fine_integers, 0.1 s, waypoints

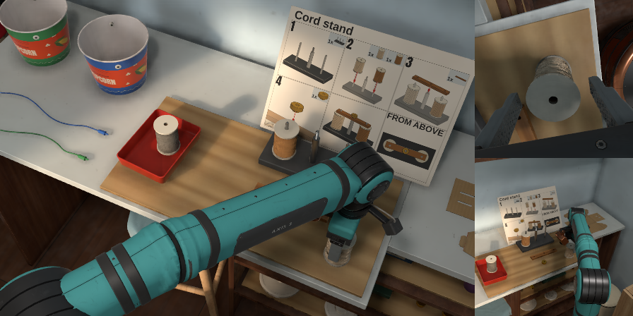R 638 -119 83, 0 0 -100, -94 -35 0, 80. Camera 73 -390 1123, 42 43 -80, 72 -70 1
63823,-11867,8304,-25784,17881,28,7999

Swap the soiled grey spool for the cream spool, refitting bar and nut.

63822,-11868,8304,-25840,17971,-118,3999
